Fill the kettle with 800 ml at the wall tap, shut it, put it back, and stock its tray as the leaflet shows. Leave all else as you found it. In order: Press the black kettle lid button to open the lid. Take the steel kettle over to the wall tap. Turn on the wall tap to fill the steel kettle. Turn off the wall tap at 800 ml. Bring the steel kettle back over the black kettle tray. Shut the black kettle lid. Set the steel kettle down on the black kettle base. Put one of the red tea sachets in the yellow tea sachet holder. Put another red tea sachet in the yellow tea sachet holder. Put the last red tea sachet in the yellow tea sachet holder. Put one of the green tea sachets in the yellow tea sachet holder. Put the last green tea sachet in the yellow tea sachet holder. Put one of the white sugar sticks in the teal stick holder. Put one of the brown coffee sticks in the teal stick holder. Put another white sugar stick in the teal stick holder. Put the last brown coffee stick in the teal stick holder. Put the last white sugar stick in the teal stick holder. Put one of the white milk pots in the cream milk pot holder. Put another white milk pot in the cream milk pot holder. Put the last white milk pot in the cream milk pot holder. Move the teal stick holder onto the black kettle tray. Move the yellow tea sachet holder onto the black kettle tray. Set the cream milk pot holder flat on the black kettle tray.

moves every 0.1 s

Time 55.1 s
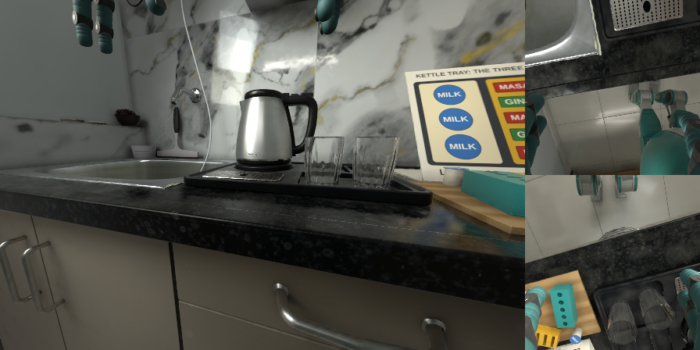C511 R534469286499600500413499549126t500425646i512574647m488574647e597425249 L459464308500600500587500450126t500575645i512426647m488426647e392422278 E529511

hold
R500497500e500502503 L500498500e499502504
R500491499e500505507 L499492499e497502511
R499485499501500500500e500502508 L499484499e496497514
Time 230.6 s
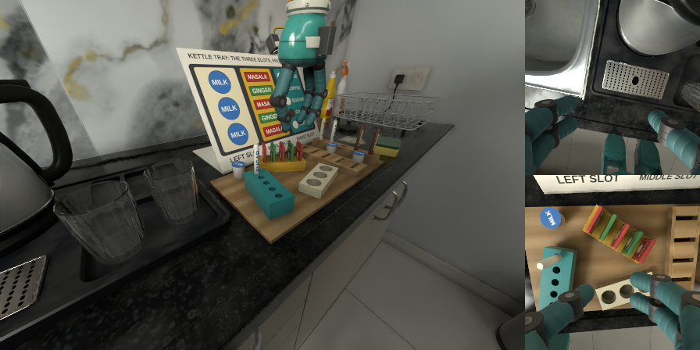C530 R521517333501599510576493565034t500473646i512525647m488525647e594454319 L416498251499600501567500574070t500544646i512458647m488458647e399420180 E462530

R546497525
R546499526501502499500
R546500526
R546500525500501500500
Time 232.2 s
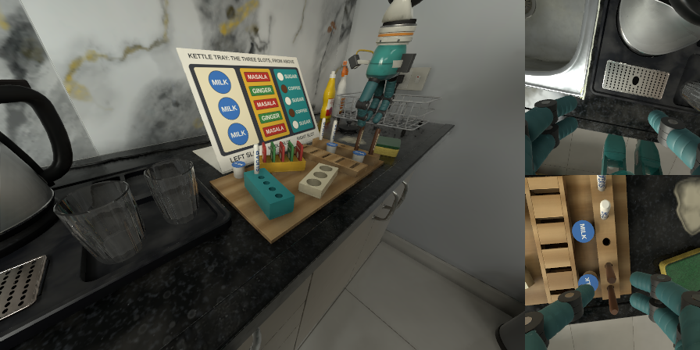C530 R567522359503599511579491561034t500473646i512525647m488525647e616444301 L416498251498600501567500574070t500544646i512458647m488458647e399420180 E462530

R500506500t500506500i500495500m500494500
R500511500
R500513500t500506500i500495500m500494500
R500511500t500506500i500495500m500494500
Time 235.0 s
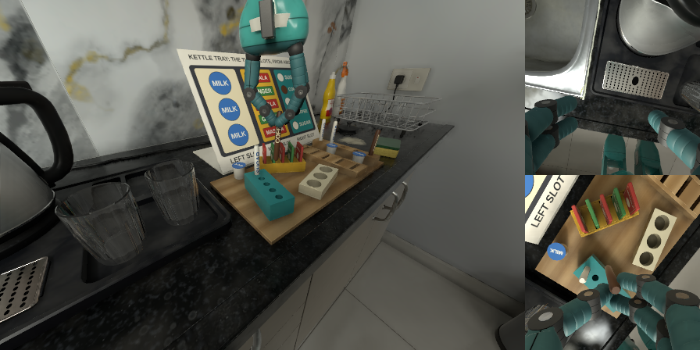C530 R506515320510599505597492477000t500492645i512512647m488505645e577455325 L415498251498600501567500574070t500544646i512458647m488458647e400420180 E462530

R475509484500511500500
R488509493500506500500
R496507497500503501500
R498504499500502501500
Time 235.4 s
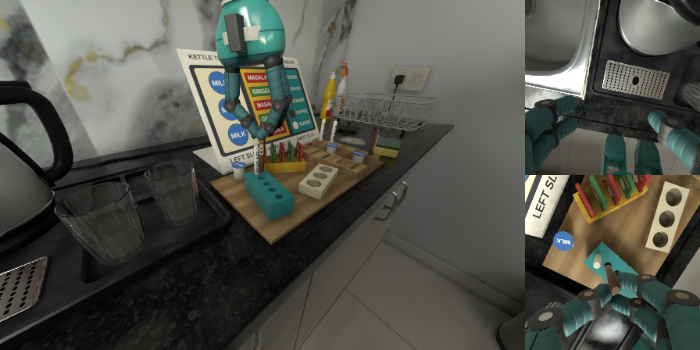C530 R501518317510599505595492469000t500492645i512512647m488505645e568458326 L416498251498600501567500574070t500544646i512458647m488458647e400420180 E462530

R499502500t500502499
hold
hold
hold
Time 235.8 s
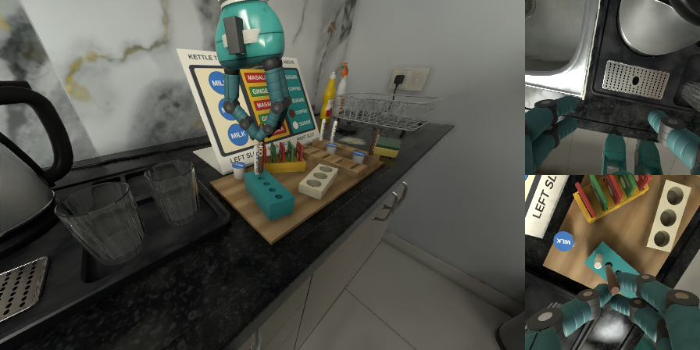C530 R500518317510599505594492468000t500491645i512512647m488505645e568458326 L416498251498600501567500574070t500544646i512458647m488458647e400420180 E462530

R499502499499500498500
R498505499499500496500
R498507500
R499507501500500499500
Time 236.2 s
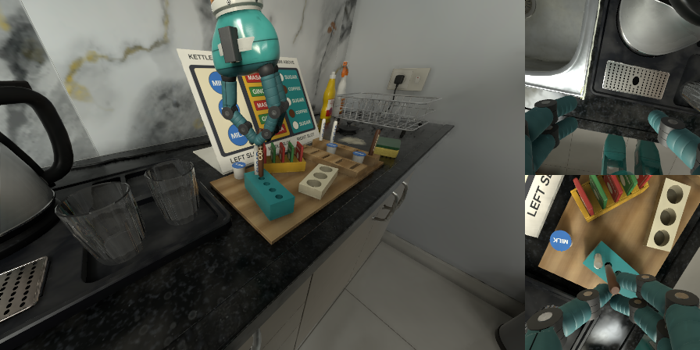C530 R500520317514599504594488468000t500491645i512512647m488505645e566459327 L416498251498600501567500574070t500544646i512458647m488458647e400420180 E462530

R501510500
R501514500
R500515500
R500514500
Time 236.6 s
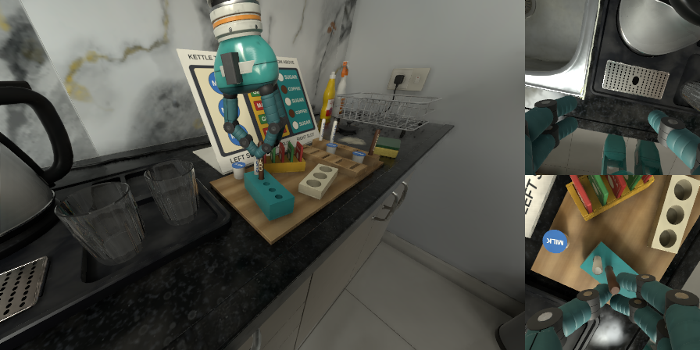C530 R500526317514599504594488468000t500491645i512512647m488505645e565462327 L416498251498600501567500574070t500544646i512458647m488458647e400420180 E462530

R500509500
R500504500
hold
hold
hold
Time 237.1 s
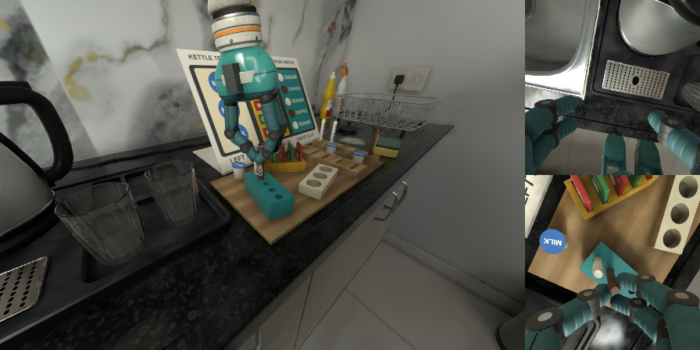C530 R500528317514599504594488468000t500491645i512512647m488505645e565464327 L416498251498600501567500574070t500544646i512458647m488458647e400420180 E462530

R500501500t500502500i500498499
Rt500501500i500499500
R500501500t500498500i500502500m500502500
Rt500497500i500503500m500503500
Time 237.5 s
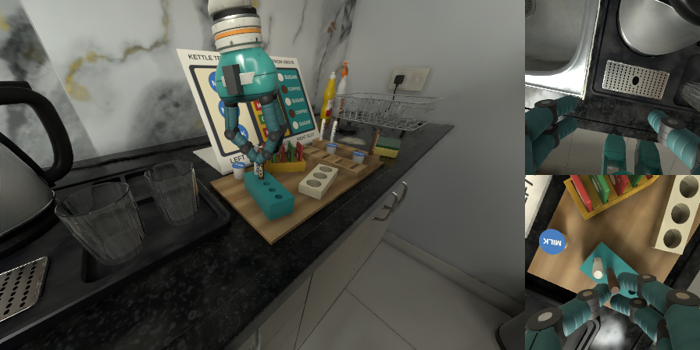C530 R500528317514599504594488468001t500490646i512513647m488505645e565464327 L416498251498600501567500574070t500544646i512458647m488458647e400420180 E462530

Rt500496499i500504499m500505500
R500498499t500492500i500507500m500510501
R500489500t500486500i500513500m500517501
R502480502i500509500
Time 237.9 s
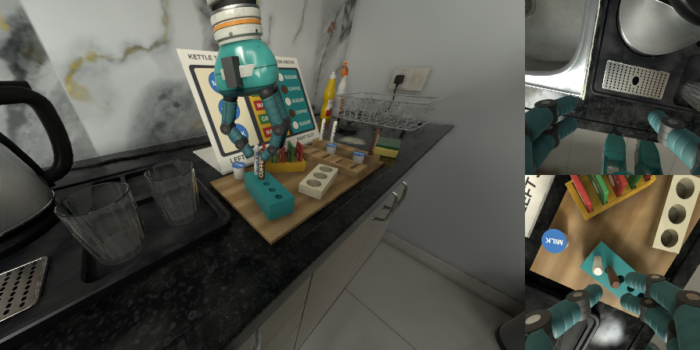C530 R500525317514599504594488468024t500479646i512523647m488518646e565463327 L416498251498600501567500574070t500544646i512458647m488458647e400420180 E462530

R511479512i500505500
R521483523500501500500m500505500
R530488532
R535492536500501500500
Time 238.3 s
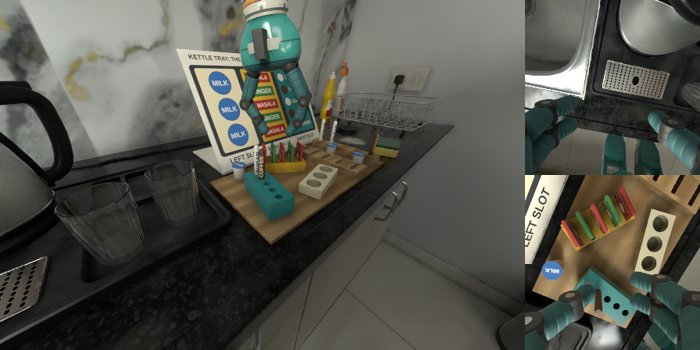C530 R510518328513599504594488467033t500474646i512525647m488525646e575458325 L416498251499600501567500574070t500544646i512458647m488458647e400420180 E462530

R536495538500501501500
R536497538500501501500
R537498539
R537498539501501500500e523491490
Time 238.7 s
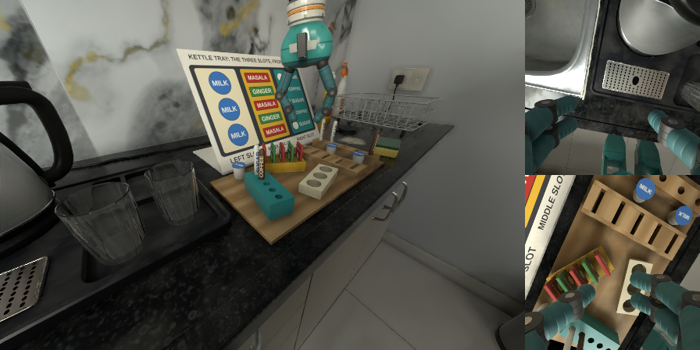C530 R527517345512599503593489466033t500474646i512525647m488525646e589456321 L416498251499600501567500574070t500544646i512458647m488458647e400420180 E462530

R537499539501502501500
R536500539
R537501539
R536503538501501500500
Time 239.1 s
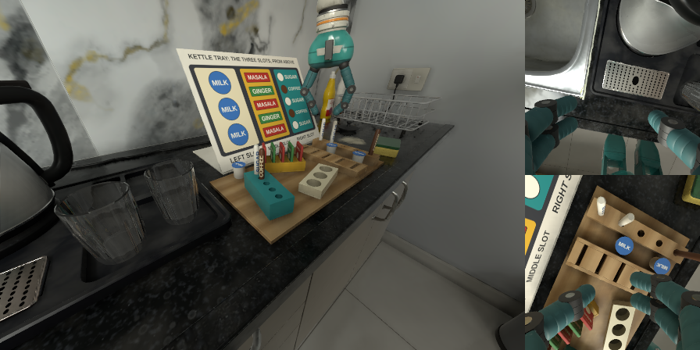C530 R541517360511599503593491464033t500474646i512525647m488525646e596453318 L416498251498600501567500574070t500544646i512458647m488458647e400420180 E462530

R533505535
R528507529501501500500
R517510518
R507511508
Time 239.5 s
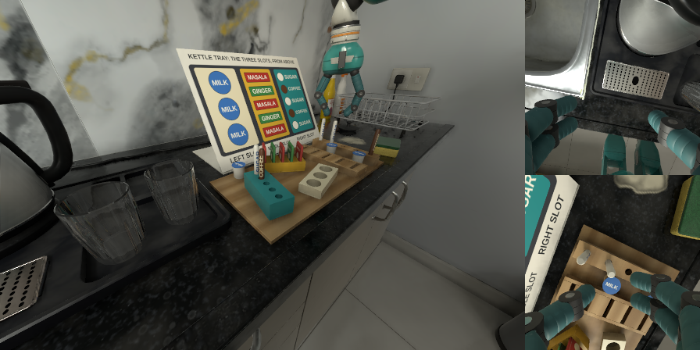C530 R553521373511599504592491463033t500474646i512525647m488525646e598455317 L416498251498600501567500574070t500544646i512458647m488458647e400420180 E462530

R502509502500500500500
R500505501
R500502500
hold
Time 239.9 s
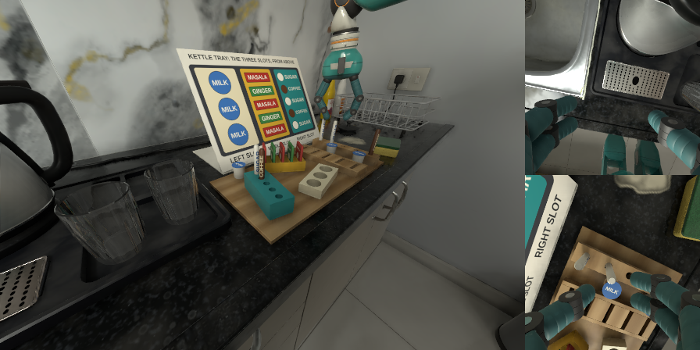C530 R553523373511599503592491463033t500474646i512525647m488525646e598456317 L416498251498600501567500574070t500544646i512458647m488458647e400420180 E462530

hold
hold
R500505500t500505500i500495500m500496500
R500511500
R500514500t500505500i500495500m500496500
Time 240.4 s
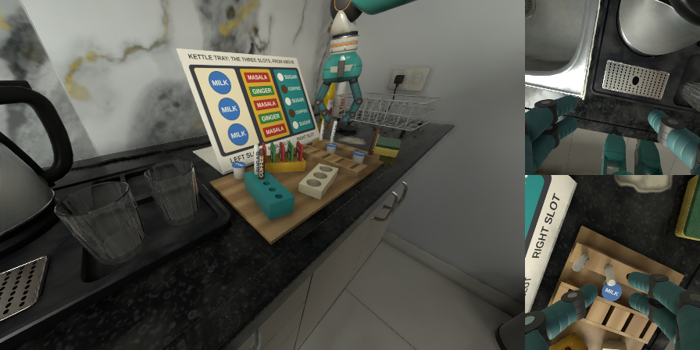C530 R553525373511599504592491463027t500478646i512522647m488523646e598457318 L416498251498600501567500574070t500544646i512458647m488458647e400420180 E462530

R500512500t500505500i500495500m500496500
R500508500t500505500i500495500m500496500
R500505500t500505500i500495500m500496500
Rt500505500i500495500m500496500
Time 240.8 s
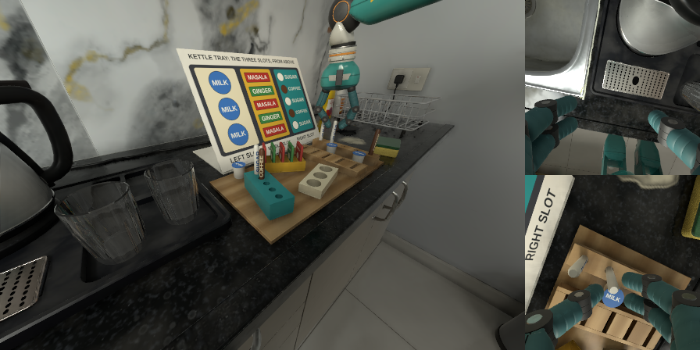C530 R553529373511599504592491463016t500483646i512517647m488518646e597458318 L416498251498600501567500574070t500544646i512458647m488458647e400420180 E462530

Rt500505500i500495500m500496500
Rt500505500i500495500m500496500
Rt500505500i500495500m500496500
Rt500505500i500495500m500496500
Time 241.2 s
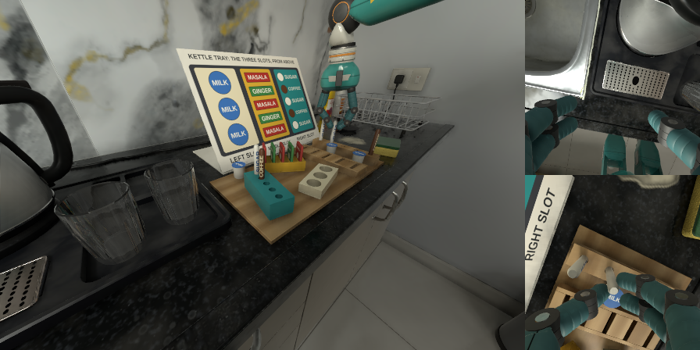C530 R553529373511599504592491463006t500489646i512512647m488514646e597458318 L416498251498600501567500574070t500544646i512458647m488458647e400420180 E462530

R500498500t500500499i500499500m500496501
R500486500t500499499m500496500
R498472498m500495500
R490467489m500494500
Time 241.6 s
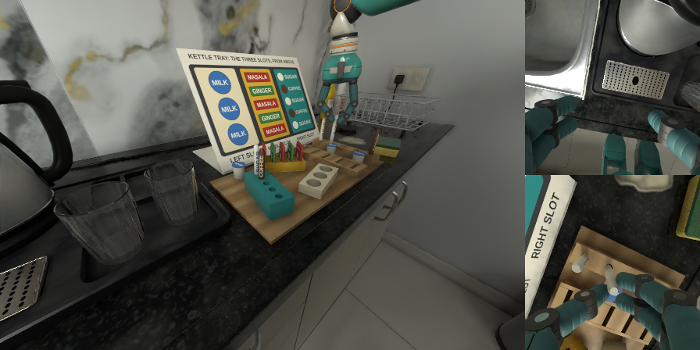C530 R553523373511599504592491463004t500488645i512511647m488509647e598456317 L416498251498600501567500574070t500544646i512458647m488458647e400420180 E462530

R481469478m500495500
R473477468500499500500t500503499i500496498m500499499
R469484462e498489499
R467491459500499500500t500504499i500495499m500500499e494493502
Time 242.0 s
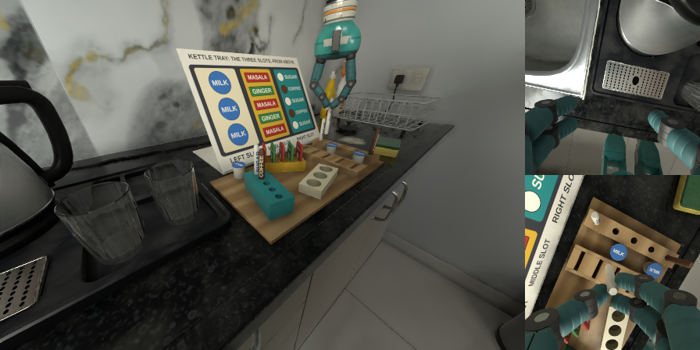C530 R542512360511599504593491463001t500489645i512510647m488506646e598451316 L416498251498600501567500574070t500544646i512458647m488458647e400420180 E462530

R465494459i500496499
R465497459499499500500
R465498459
R466501458499499500500
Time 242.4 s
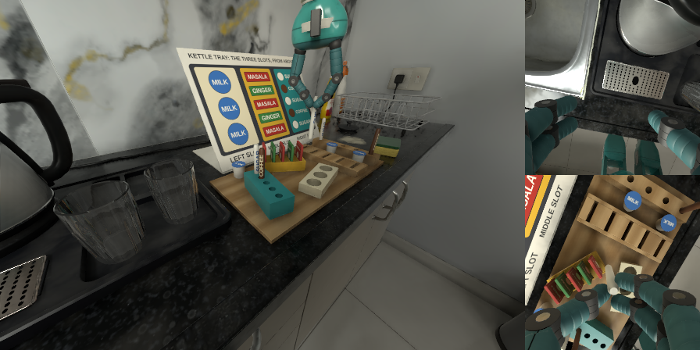C530 R527510341511599505593491465001t500490645i512510647m488505646e593451319 L416498251498600501567500574070t500544646i512458647m488458647e399420180 E462530

R465503458
R465505459500499500500
R466506459e468504510
R468507462499499501500e467503508
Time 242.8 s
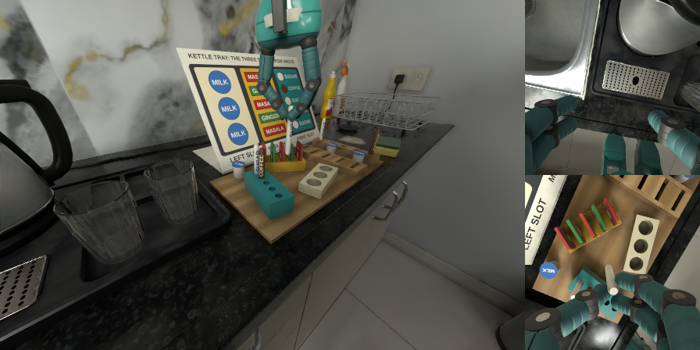C530 R512512323511599505594491466001t500490645i512510647m488505646e580454324 L416498251498600501567500574070t500544646i512458647m488458647e400420180 E462530

R472509466499499501500
R482512477499499500500
R491511489
R497508496
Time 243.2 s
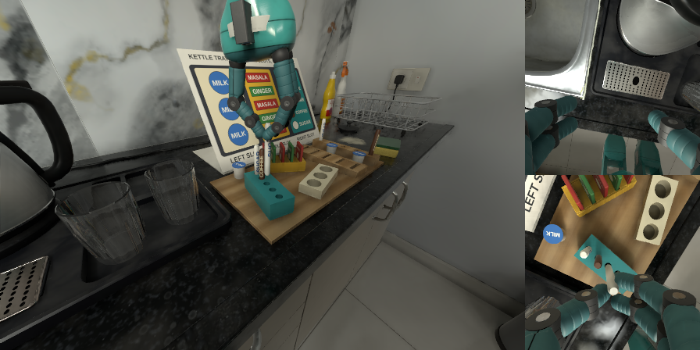C530 R503516313511599505594491467001t500490645i512510647m488505646e570457326 L415498251499600501567500574070t500544646i512458647m488458647e400420180 E462530

R499505498
R499502499
hold
hold
